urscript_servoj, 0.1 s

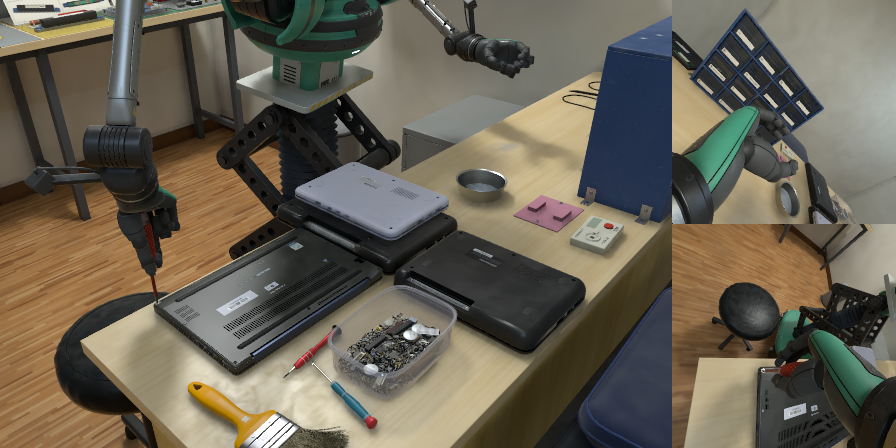R joints -1 126 -66 89 -23 64 -18, 133 -630 88, 19 -7 -98, -72 66 -18, 9, tips 16 33 124, 24 59 125, 6 56 124, -10 43 56, -22 42 51. L joints -66 59 31 137 41 22 95, 363 212 207, 37 -93 -2, -93 -36 -3, 42, tips 15 -18 124, 23 -75 126, 6 -75 125, -10 -40 66, -21 -39 60. Torso joints 229. Base. Camera 764 -1092 584, -47 72 -51, 84 54 -2
servoj([-0.0128, 2.1947, -1.1537, 1.5603, -0.4045, 1.1206, -0.3112]) # right
rq_move(230) # right
set_thumb([0.016, 0.033, 0.124]) # right
set_index([0.024, 0.059, 0.125]) # right
set_middle([0.006, 0.056, 0.124]) # right
set_ring([-0.010, 0.043, 0.056]) # right
set_little([-0.022, 0.042, 0.051]) # right
servoj([-1.1519, 1.0248, 0.5402, 2.3970, 0.7191, 0.3886, 1.6506]) # left
rq_move(144) # left
set_thumb([0.015, -0.018, 0.124]) # left
set_index([0.023, -0.075, 0.126]) # left
set_middle([0.006, -0.075, 0.125]) # left
set_ring([-0.010, -0.040, 0.066]) # left
set_little([-0.021, -0.039, 0.060]) # left
set_torso([0.229])
set_base([0.000, 0.000, 0.0000])

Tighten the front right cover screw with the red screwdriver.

servoj([0.0060, 2.1649, -1.1984, 1.5072, -0.2631, 1.1539, -0.1564]) # right
rq_move(253) # right
set_thumb([0.018, 0.050, 0.118]) # right
set_index([0.022, 0.050, 0.122]) # right
set_middle([0.006, 0.051, 0.123]) # right
set_ring([-0.010, 0.044, 0.056]) # right
set_little([-0.021, 0.042, 0.050]) # right
servoj([-1.1515, 1.0238, 0.5401, 2.3987, 0.7193, 0.3869, 1.6495]) # left
rq_move(143) # left
set_thumb([0.015, -0.018, 0.125]) # left
set_ring([-0.010, -0.041, 0.066]) # left
set_base([0.000, 0.000, 0.0002])
